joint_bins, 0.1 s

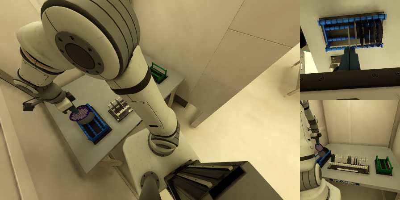R joints -48 16 108 0 56 -62, 378 354 211, 0 1 -100, 94 33 0, 0. Torso joints 484. Camera -15 118 682, 48 -25 -84, -46 -89 0

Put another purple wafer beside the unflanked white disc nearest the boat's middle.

132 123 129 128 133 137 0 128
